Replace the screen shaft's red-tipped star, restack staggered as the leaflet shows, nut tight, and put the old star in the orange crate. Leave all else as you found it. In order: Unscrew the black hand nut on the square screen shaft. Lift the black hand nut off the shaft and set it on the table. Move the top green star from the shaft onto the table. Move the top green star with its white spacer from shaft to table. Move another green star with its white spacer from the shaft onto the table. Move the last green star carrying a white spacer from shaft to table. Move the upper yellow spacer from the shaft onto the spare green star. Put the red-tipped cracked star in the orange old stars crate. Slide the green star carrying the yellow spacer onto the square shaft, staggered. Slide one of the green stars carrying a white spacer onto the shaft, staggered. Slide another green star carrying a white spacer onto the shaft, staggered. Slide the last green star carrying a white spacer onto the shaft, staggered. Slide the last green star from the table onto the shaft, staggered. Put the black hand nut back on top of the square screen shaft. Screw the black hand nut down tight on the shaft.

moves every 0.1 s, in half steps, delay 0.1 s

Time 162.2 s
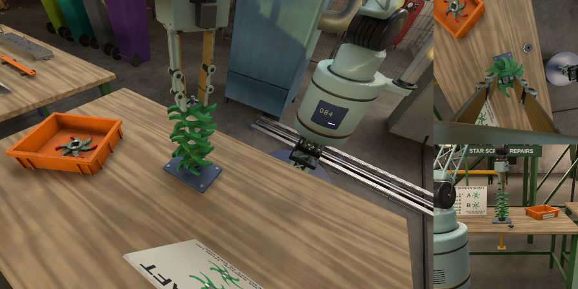C542 R490564365500600500583500556047e568408416

hold
R500502500500500500524
hold
hold
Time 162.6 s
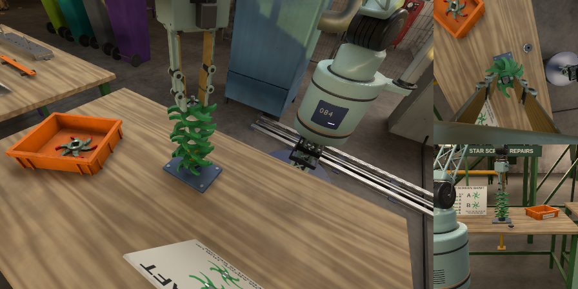C542 R490565365500600500583500556059e568408416

hold
hold
hold
R500476500
R500450502
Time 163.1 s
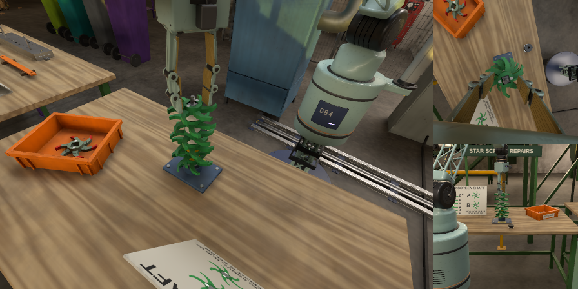C542 R490564365500600500583500556071e569407417

R502422506
R503416518
R507440551500502498500
R508474583500506498500
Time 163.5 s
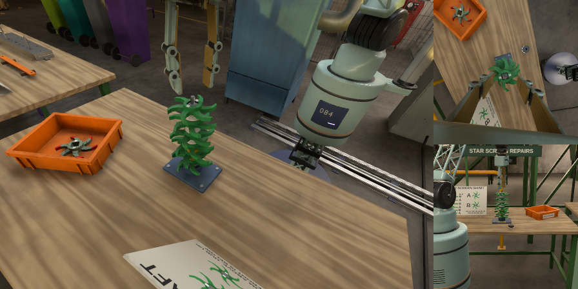C542 R490548368499600500583501555071e576400424

R509494599500506498500
R513498601500504498500
R511504601502504498500
R511514599504506498500
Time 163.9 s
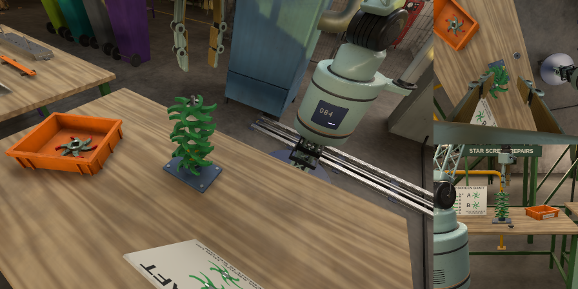C542 R493546389500600498585501552071e580394436

R510538585504506498500
R507562569504506500500
R503586540504506500500
R503596520504506498500
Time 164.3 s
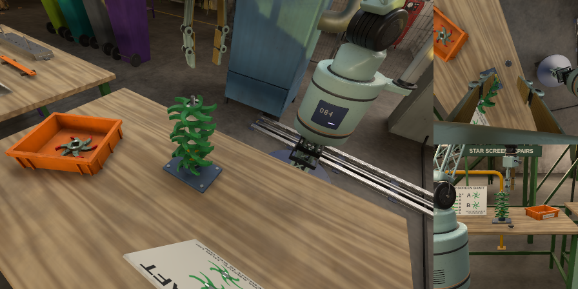C542 R495556406500600498588501548071e576395441

R501602508504506500500
R502602504502504502500
R502600502500504502500
R500602502500506502500
